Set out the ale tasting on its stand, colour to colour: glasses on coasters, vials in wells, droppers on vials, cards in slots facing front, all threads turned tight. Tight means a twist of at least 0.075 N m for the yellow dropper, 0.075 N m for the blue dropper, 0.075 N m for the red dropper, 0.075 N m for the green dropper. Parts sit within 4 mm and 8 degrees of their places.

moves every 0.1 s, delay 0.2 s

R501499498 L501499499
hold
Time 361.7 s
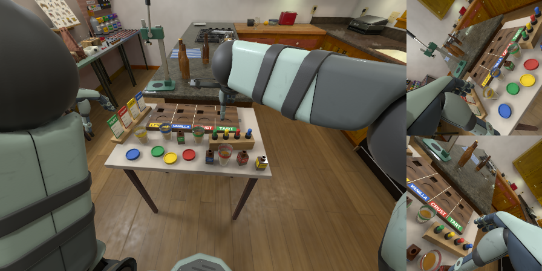C546 R518570353500600500522500598081t513490603i518589604m503590605r489590602e542515264 L424567336499600500477500403081t513510603i518411604m503411605r489410602e464508275

Li501500500r500509501
Lm501500500r500536496
Li502500500m502500500r502554473
Lr502546457
Lr502524461
hold
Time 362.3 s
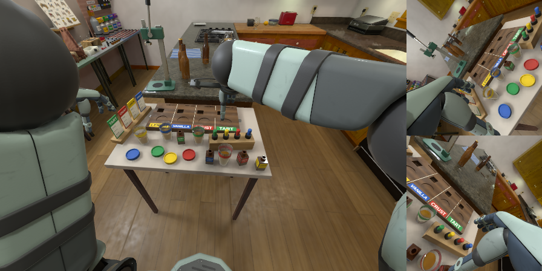C546 R518570353500600500522500598081t513490603i518589604m503590605r489590602e542515264 L424567336499600500477500403081t513510603i519411604m504411605r489444598e464508275

L501499498r500501493
Lr500500496
Lr500499496
Ri501500500r500491501
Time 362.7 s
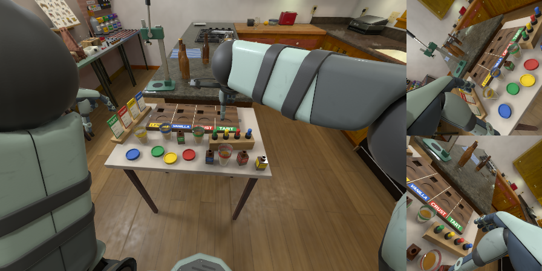C546 R518570353500600500522500598081t513490603i518589604m503590605r489590602e542515264 L424567336500600500477500403081t513511603i520411604m505411605r491467559e464508275

Rm501500500r500464495
Ri502500500m502500500r502446473
Rr502455456
Rr502477459
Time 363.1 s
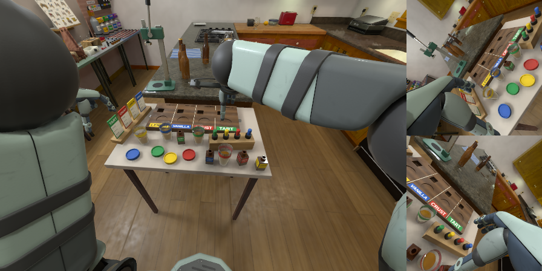C546 R518570353500600500522500598081t513490603i519589604m504590605r489568602e542515264 L424567335500600500477500403081t513511603i520411604m505411605r491466556e464508275

hold
Rr500500493
Rr500500497
B503503502
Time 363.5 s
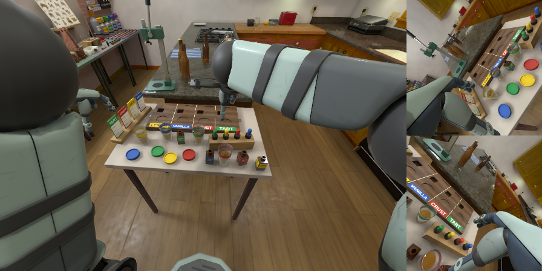C546 R518570353500600500522500598081t513489603i520589604m505590605r491533558e542515264 L424567336499600500477500403081t513511603i520411604m505411605r491466556e464508275

B510511506
R500500500 B520522513
B529533519
B536541524
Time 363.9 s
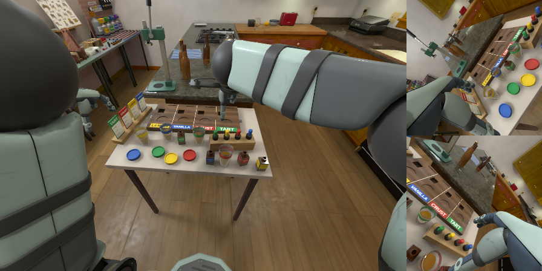C545 R517570353499600501522499598081t513489603i520589604m505590605r491533556e539515268 L424566336499600500477500403081t513511603i520411604m505411605r491466556e461508278

B540546526
B541547526
B539545525
B534540523
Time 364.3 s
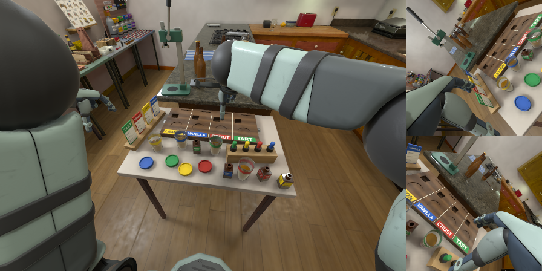C546 R517571353500600500522500598081t513489603i520589604m505590605r491533556e542515264 L424567336499600500477500403081t513511603i520411604m505411605r491466556e464508275

B527531519
B519521513
B509510506
hold
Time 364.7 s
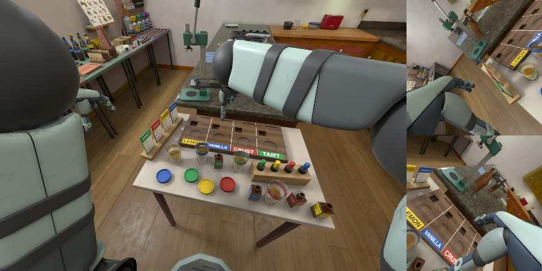C546 R518571352500600500522500598081t513489603i520589604m505590605r491533556e543514263 L424568335500600500477500403081t513511603i520411604m505411605r491466556e465508274

hold
hold
hold
hold
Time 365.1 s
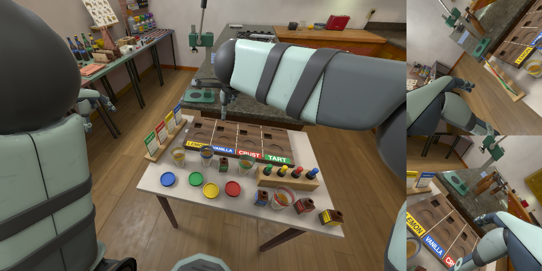C545 R518570352500600501522499598081t513489603i520589604m505590605r491533556e542515264 L424566335499600500477500403081t513511603i520411604m505411605r491466556e464508275

hold
hold
hold
hold
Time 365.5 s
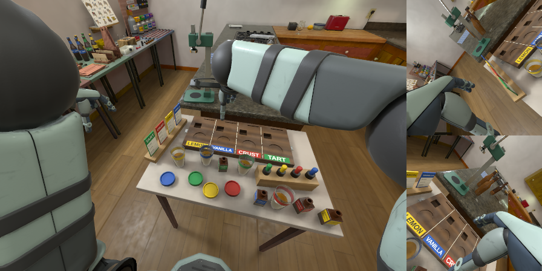C546 R518571353500600500522500598081t513489603i520589604m505590605r491533556e543515264 L424567336500600500477500403081t513511603i520411604m505411605r491466556e464508274

hold
R496506495500498500500t500503501i500495501m500497500
R491515490500496500500t500505501i500494501m500495500
R484524482500494500500m500495500
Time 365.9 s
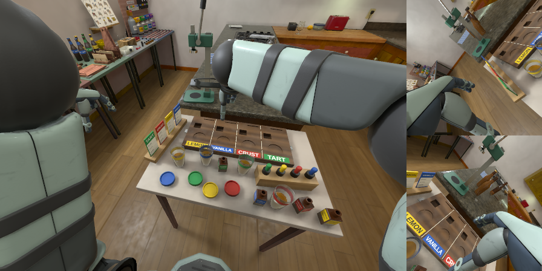C546 R517571353500600500522500598081t513489603i520589604m505590605r491533556e542515264 L424567336499600500477500403081t513511603i520411604m505411605r491466556e464508275

R479532476500492500500t500504501m500495500
R476536473500491501500t500504501i500498500m500499500
R475538473500490501500t500510502i500495501m500496501r500501498
R475539474500490500500t500502500i500499500m500499500r500501500
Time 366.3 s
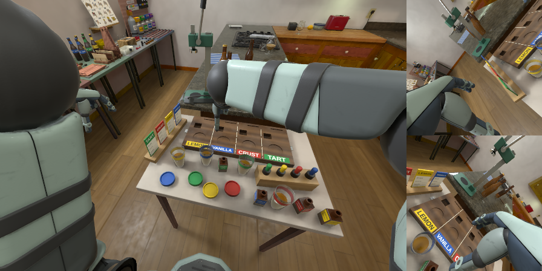C546 R511580346500600500514500599077t513494604i520583605m505584605r491533556e544514263 L424567335499600500477500403081t513511603i520411604m505411605r491466556e464508275

R476541475500490500500t500505501i500498501m500496500r500500499
R478543477500492501500t500496499i500503500m500501500r500500501
R480544478500493501500m500501500
R484546481500493500500i500502499e488518518
